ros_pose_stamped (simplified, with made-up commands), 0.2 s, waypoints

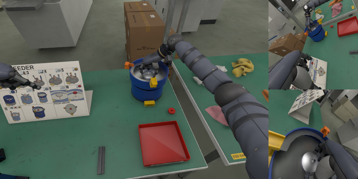R 658 -149 974, 0 0 -100, 35 94 0, 37, tips 15 11 124, 15 82 125, 6 44 72, -10 40 64, -21 39 58. L 419 331 1134, 0 0 -100, -58 82 0, 71, tips 15 12 123, 15 -104 124, 6 -44 75, -10 -40 66, -21 -39 60. Base. Head -6 48. Camera 128 -9 1439, 67 -7 -74, -11 -99 0
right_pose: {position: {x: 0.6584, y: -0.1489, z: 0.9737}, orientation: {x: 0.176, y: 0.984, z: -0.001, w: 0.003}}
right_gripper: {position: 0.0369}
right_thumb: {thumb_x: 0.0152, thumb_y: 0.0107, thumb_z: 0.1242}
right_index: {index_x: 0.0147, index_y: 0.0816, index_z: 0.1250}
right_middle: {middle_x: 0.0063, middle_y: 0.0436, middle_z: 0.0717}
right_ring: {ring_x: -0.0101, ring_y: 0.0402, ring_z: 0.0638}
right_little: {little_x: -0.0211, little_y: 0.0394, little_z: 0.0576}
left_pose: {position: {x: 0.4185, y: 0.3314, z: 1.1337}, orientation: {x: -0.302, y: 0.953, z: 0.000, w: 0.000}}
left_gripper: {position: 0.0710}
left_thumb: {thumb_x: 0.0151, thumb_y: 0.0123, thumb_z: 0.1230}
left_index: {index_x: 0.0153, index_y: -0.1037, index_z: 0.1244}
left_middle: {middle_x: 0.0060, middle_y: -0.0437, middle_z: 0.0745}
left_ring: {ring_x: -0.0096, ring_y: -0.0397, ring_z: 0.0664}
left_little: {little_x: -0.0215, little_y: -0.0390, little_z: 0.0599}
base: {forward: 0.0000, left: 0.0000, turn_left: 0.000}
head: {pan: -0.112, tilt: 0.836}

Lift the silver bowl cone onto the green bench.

right_pose: {position: {x: 0.6586, y: -0.1489, z: 0.9925}, orientation: {x: 0.176, y: 0.984, z: -0.002, w: 0.003}}
right_gripper: {position: 0.0219}
right_thumb: {thumb_x: 0.0162, thumb_y: 0.0297, thumb_z: 0.1222}
right_index: {index_x: 0.0167, index_y: 0.0626, index_z: 0.1230}
right_middle: {middle_x: 0.0063, middle_y: 0.0436, middle_z: 0.0687}
right_ring: {ring_x: -0.0102, ring_y: 0.0402, ring_z: 0.0608}
right_little: {little_x: -0.0204, little_y: 0.0393, little_z: 0.0558}
left_pose: {position: {x: 0.4188, y: 0.3314, z: 1.1336}, orientation: {x: -0.302, y: 0.953, z: 0.000, w: 0.000}}
left_gripper: {position: 0.0712}
left_thumb: {thumb_x: 0.0150, thumb_y: 0.0120, thumb_z: 0.1231}
left_index: {index_x: 0.0161, index_y: -0.1057, index_z: 0.1242}
left_middle: {middle_x: 0.0060, middle_y: -0.0437, middle_z: 0.0744}
left_little: {little_x: -0.0215, little_y: -0.0385, little_z: 0.0598}
base: {forward: -0.0002, left: 0.0000, turn_left: 0.000}
head: {pan: -0.113, tilt: 0.838}
